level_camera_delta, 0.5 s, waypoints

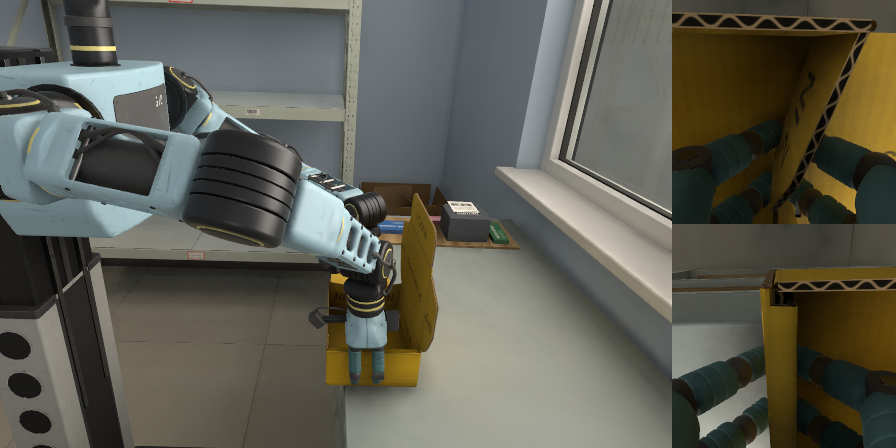R 67 528 611, 5 100 3, 0 -3 100, 4, tips 18 -12 128, 19 8 128, -19 8 127, -19 -11 128. L 74 533 824, 4 100 0, -2 0 100, 0, tips 17 6 130, 19 -7 130, -19 -9 131, -19 5 130. Base. Camera 1331, 1 38 92, 100 -3 0

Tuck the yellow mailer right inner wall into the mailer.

R500511502490500500496t500510495i500483492m500485493r500520490 L497513498500500499500t501481491i500526484m500526484r500474483 B499500500
